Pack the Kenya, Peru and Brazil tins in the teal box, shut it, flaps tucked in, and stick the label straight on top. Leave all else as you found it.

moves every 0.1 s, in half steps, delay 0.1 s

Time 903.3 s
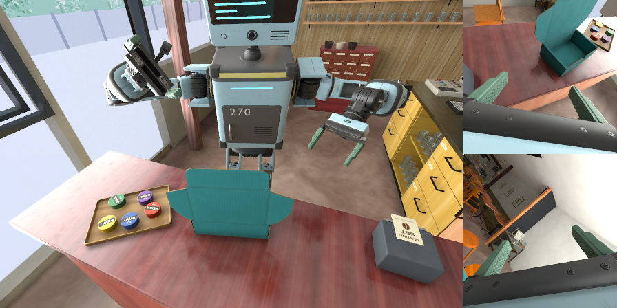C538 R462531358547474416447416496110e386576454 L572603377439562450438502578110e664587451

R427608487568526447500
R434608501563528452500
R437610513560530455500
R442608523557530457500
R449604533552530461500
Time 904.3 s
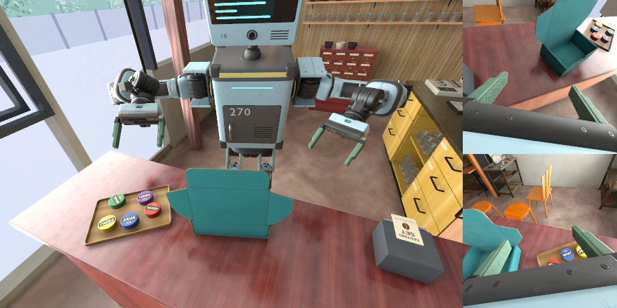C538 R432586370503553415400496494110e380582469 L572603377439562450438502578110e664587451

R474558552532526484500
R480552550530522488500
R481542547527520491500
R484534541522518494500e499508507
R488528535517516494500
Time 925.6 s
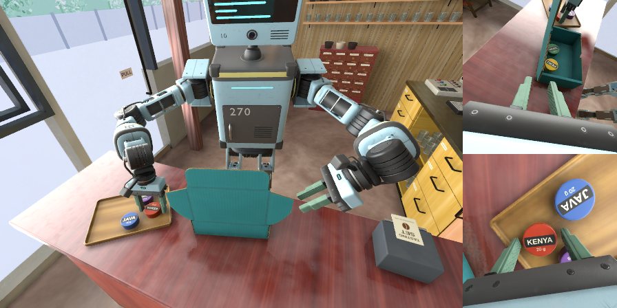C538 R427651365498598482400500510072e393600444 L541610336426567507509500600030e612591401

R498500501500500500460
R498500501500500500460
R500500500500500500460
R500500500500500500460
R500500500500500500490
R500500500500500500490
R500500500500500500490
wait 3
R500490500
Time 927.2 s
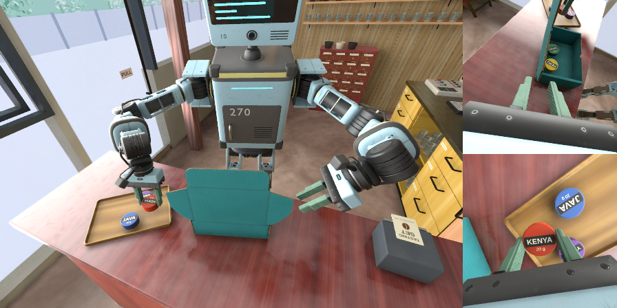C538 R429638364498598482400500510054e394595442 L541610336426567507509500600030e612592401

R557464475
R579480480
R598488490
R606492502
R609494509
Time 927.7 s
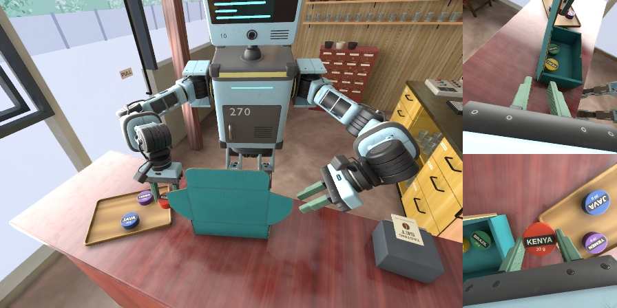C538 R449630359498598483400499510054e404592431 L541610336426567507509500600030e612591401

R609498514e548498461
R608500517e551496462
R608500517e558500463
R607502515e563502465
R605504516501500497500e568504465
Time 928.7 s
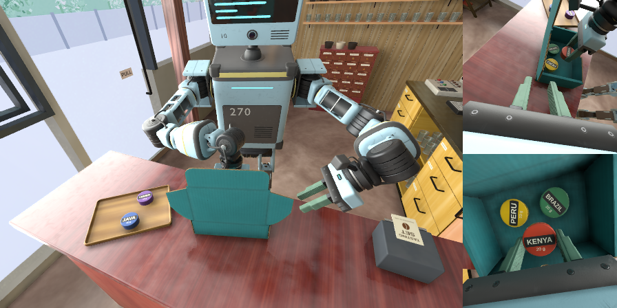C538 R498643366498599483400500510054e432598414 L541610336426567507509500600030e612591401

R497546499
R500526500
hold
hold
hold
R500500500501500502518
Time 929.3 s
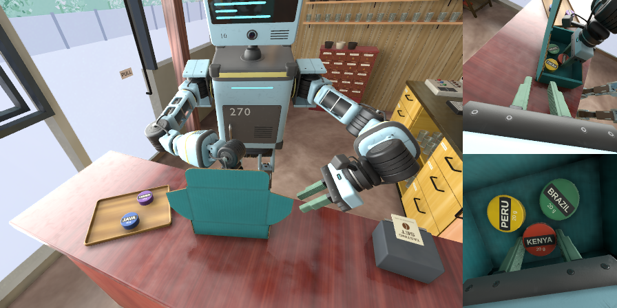C538 R498651366499598483400501510054e433604415 L541610336426567507509500600030e612591401

hold
hold
hold
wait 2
R500496500
R500482500
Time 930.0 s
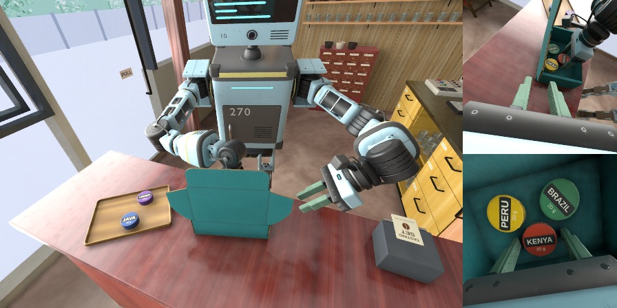C538 R498651366498599483400500510072e433604415 L541610336426567507509500600030e612591401

R498464501
R496438502499494498500
R491418504499486498500e485454496
R486416507497474499500
R478426510497466499500
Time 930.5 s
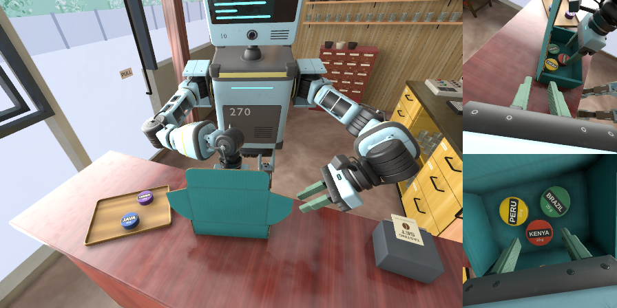C538 R497639367500598482400501505072e431597414 L541610336426567507509500600030e612591401

R471436509499462498500
R466442503499462498500
R461448497499464498500
R453454494500464500500
R446456490497462499500
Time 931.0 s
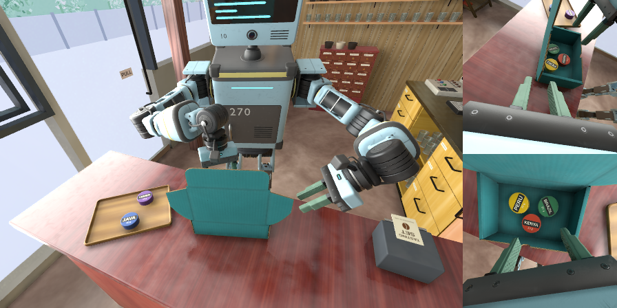C538 R489621368507598482404502471072e422589417 L541610336426567507509500600030e612591401

R446458489497462499500
R443458488497464499500
R445458487499464498500
R447460486499462498500
R448464485497462499500
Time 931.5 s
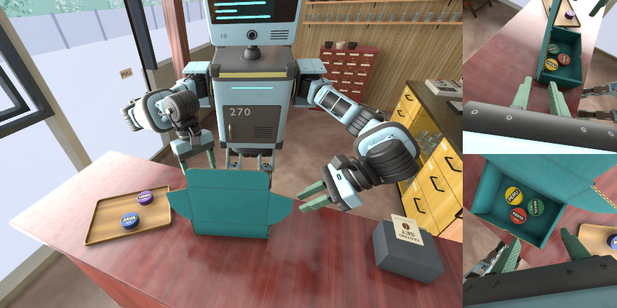C538 R474609365515598484420502440072e413585422 L541610336426567507509500600030e612591401

R455468480497464499500
R459472475497464499500
R468478471497462499500e507480497
R473484467497462499500
R477486462497462499500
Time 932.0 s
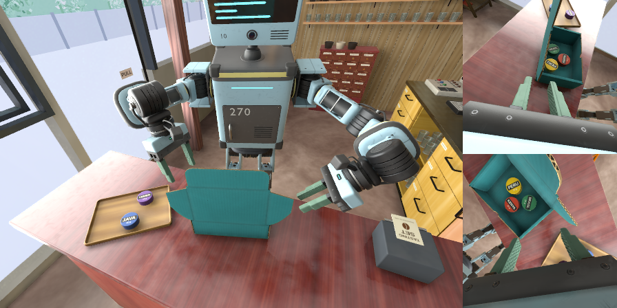C538 R463601359521597489446502416072e412581423 L541610336426567507509500600030e612591401

R483492460498462501500
R486492458497462499500
R487492460497464499500
R488494466497468499500
R491496471498474501500
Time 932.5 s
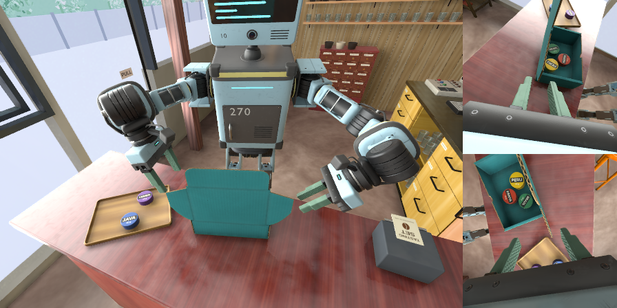C538 R458598348526597496479501402072e421576418 L541610336426567507509500600030e612591401

R494498483498486501500
hold
hold
hold
R504514505500500500460 L485504501
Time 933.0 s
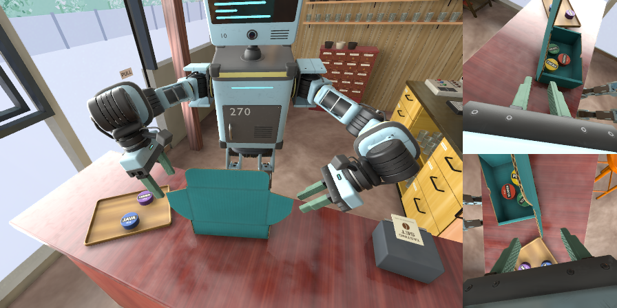C538 R456598344526597498490500400072e426573416 L541610336426567507509500600030e612591401

R508530507500500500460 L470512501
R511546504500500500465 L458524505
R512552501 L455532504
R513548500 L461534503
R511536499 L472528502
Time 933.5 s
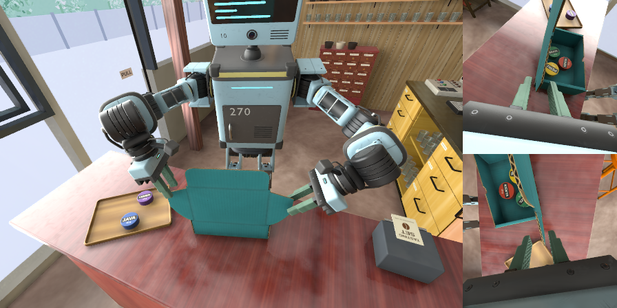C538 R458606345526597498490500400030e424579417 L533614337426567507510500600030e608594400

R506520499 L485512501
hold
L500500500
hold
R500500500500500500470 L500502500500500500470
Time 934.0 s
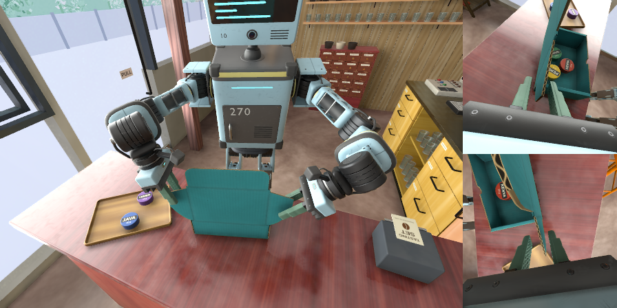C538 R460612345526597498490500400030e423582417 L529618337426567507509500600030e606596400

hold
L500500500
hold
hold
hold
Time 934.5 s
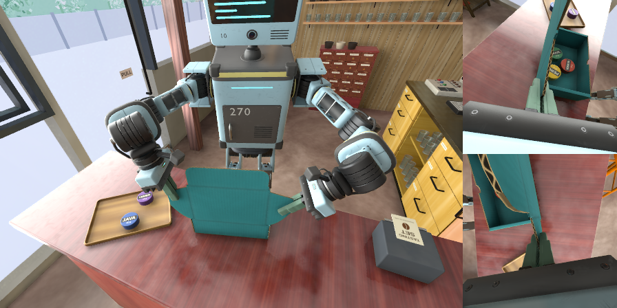C538 R460612345526597497490500400002e423583417 L529618337426567507509500600002e606596400

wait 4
L500500500500498500500
R500500504500508500500 L499500503500490500500
R499500507500520500500e480500510 L498500505500482500500e536504509
R501500511500528500500 L500500509500474500500
R503500512500534500500 L498500510500466500500
R503500512502536499500 L498500510500464500500
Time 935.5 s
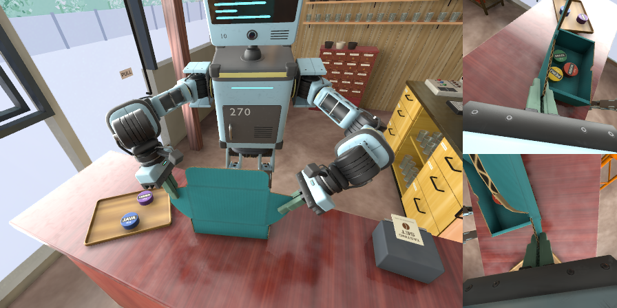C538 R460612347525597493475500403002e419583418 L529618338426567495494500600002e613597402

R505500511502536499500 L498500510500464500500
R505500511502536499500 L498500510500464500500
R505500511502536499500 L498500510499464498500
R507500510502536499500 L495500509499464498500
R507500510500536500500 L495500507500464500500e513482505
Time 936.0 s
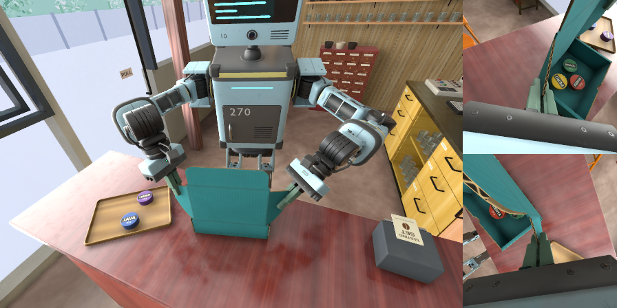C538 R461612350522596485444500417002e414585421 L528618341432567470460500592002e623597406

R509500509500536500500 L495500507500464500500
R509500509500536500500 L495500509499464498500
R509500509500536500500 L494502510499464498500
R509500509500536500500e495494503 L493500508499466498500
R510502511497536499500 L493502508497466499500
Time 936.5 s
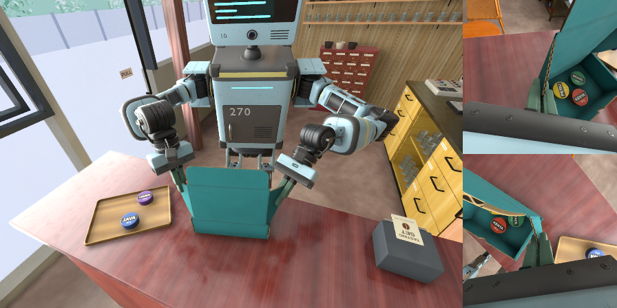C538 R464612352515596478419499441002e412586423 L527618344446566449432501573002e625594407

R511502513496534500500 L494502510494464501500
R512502512493534499500 L492504511492464502500
R512504512493534499500 L492502511492466502500
R512504512492534497500 L491504509492466502500
R512506512492534497500 L491504509490466503500e462508485
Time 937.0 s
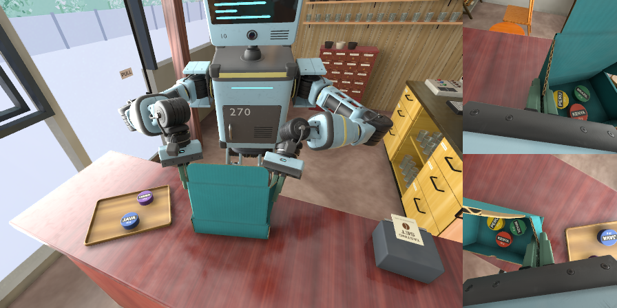C538 R467612355507594468405497470002e411586424 L525619347464562430412503547002e619597404

R512506512489534496500 L491506509490466503500
R512506512489534496500 L491504509488466503500
R512506512489532496500 L492506511489468505500
R514508511487532495500 L494506510487468506500
R513510514482528495500 L494508510483470506500
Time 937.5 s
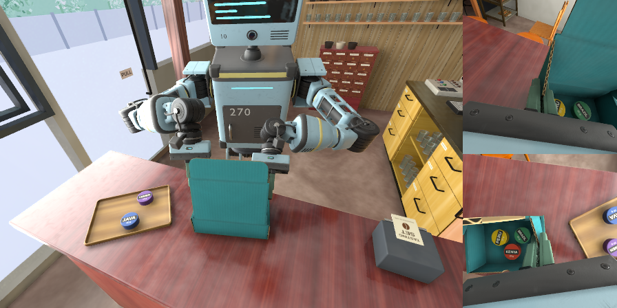C538 R470614359497590456400498502002e410588424 L523620349486553416402501517002e608601401

R511514517478524495500 L494512512478474506500
R508518521472516498500e483516515 L496514515471484505500
R504522522469508500500e477520522 L499518516468492502500
R502524523468502502500e475526526 L501520515467498500500
R500526522469496504500e476528525 L503520514466502499500
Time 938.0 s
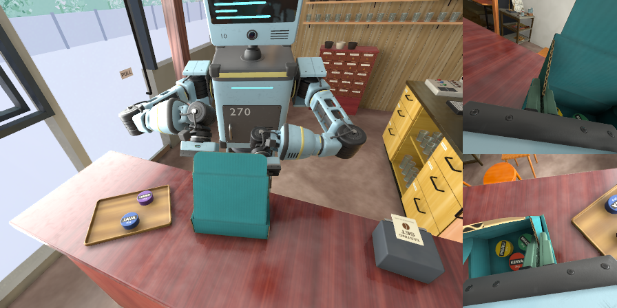C538 R472618364491576435402503518002e408593427 L522623353497529404400495502002e600608401

R500524518473494504500e479524521 L503518512471504496500
R501520515479494503500 L502514508478504495500
R500512509490496503500 L502508504489502496500
hold
L501502497501498497500
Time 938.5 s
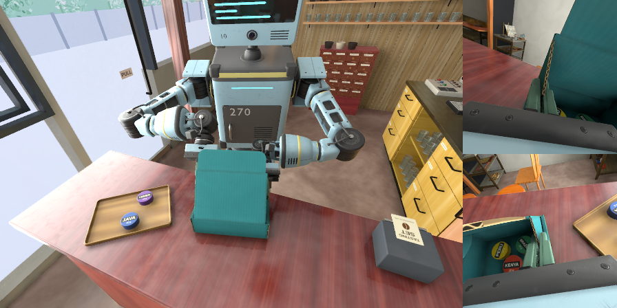C538 R472622367490560421401502514002e403598432 L522626356493509401400496506002e602613403

hold
hold
R501502502504500498540
R501502502504500498540
R500500500501500497540
R499498498499500498540
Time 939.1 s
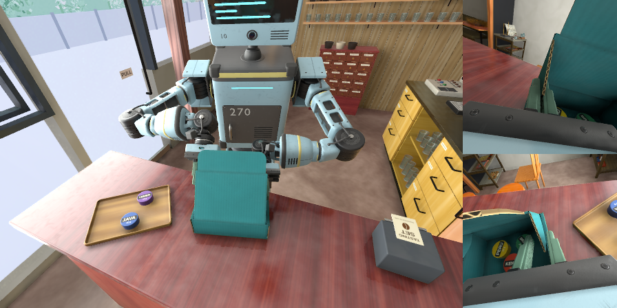C538 R472622368491562422401503514032e403598432 L522627355494510401400497506002e602613403

R499500498500500500531
hold
hold
hold
R501498502
R502490513
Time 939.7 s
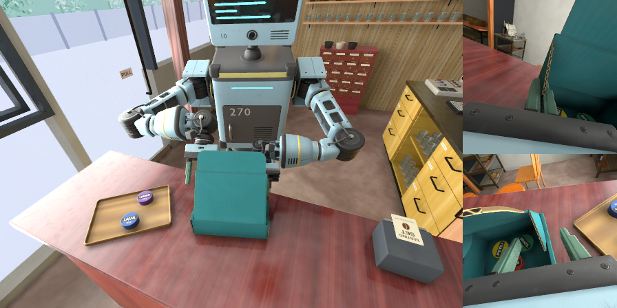C538 R472622367491561422401503514070e403598432 L522627355494510401400497506002e602613403

R503480525501498502500
R508468543504492505500
R512462557509484509500
R512464557511476513500
R513472549512472516500e489464505
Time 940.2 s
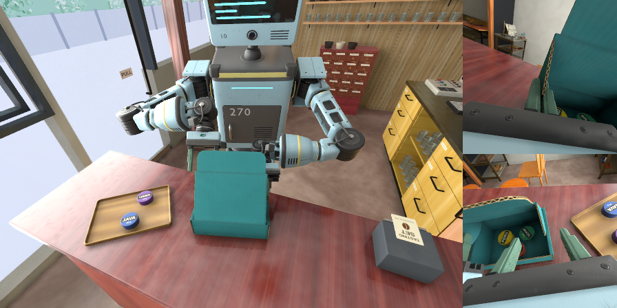C538 R474615378495564424400498505070e402595432 L522626355494510401400497506002e602613403

R513476545513472518500 Le496494497
R514476542515472517500
R515474535514472515500
R516472528514472515500
R517472521512470516500
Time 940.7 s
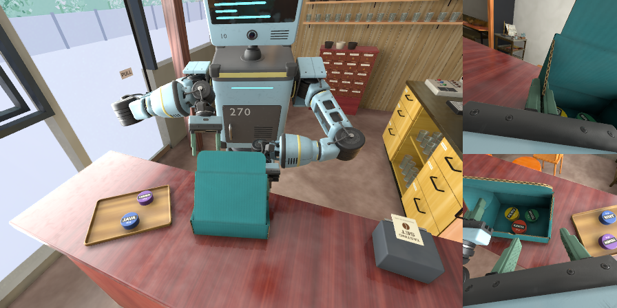C538 R478608389503573432404483477070e400586433 L522627355494510401400497506002e602612403

R519472511512470516500
R521470501515472517500
R522468494515472517500
R521466488512470516500
R520466486512470516500
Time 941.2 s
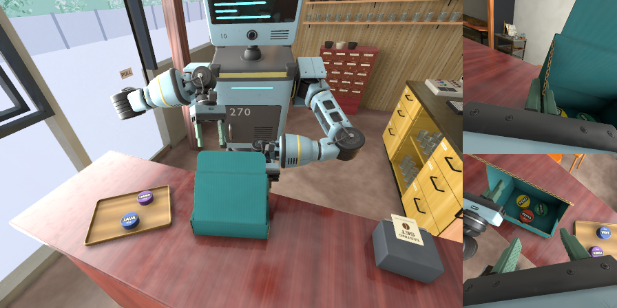C538 R483600391508582443418473450070e404578430 L522627355494510401400497506002e602612403

R520466486512472516500
R521468483513472518500
R522470481513472518500
R523472478514472515500e535468481
R522476472514472515500e535460485
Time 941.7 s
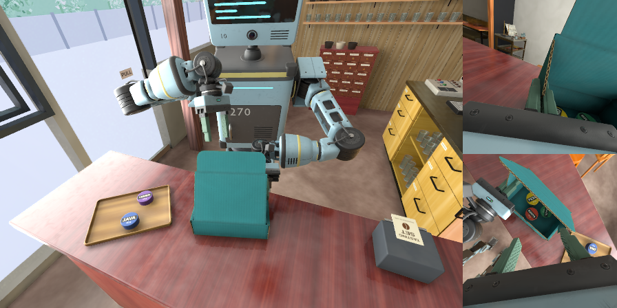C538 R489591386508590457440470426070e413571424 L522627355494510401400497506002e602612403

R525480464512472516500e540458487
R528486453511472517500e550468480
R530492443512472516500
R532502433512472516500
R534502428511470517500
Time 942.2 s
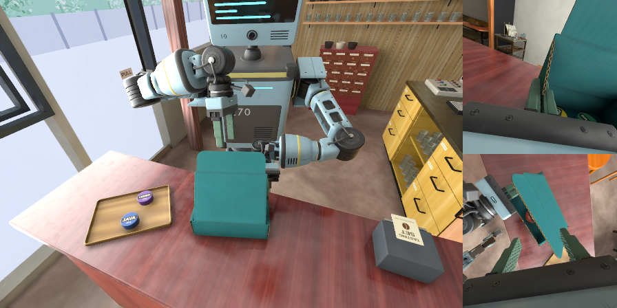C538 R496587374503596471466474410070e426562418 L522627355494509401400497506002e602612403

R531514432511472517500
R528524442509478514500
R517534465505486506500
R504536489
R499530507498500501500
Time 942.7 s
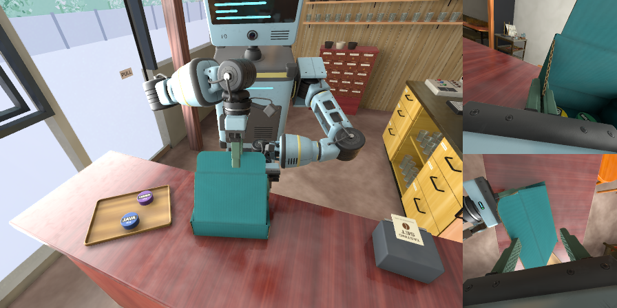C538 R503593360498598479488479403070e443563412 L522627355494510401400497506002e602612403

R500526518
R502532523
R503538525e481514502
R502544523
R502546519
